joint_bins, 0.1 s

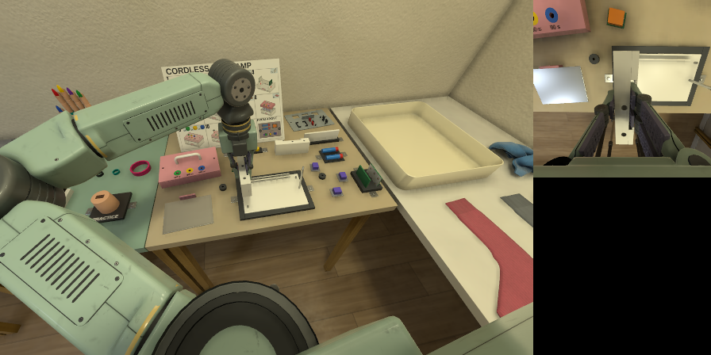R joints -50 105 77 119 71 94 -63, 625 -84 127, 1 0 -100, -13 -99 0, 18. Torso joints 617. Base. Camera 230 -25 545, 63 -21 -75, -31 -95 0

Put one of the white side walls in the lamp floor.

128 126 131 130 131 126 127 0 128 128 128 128
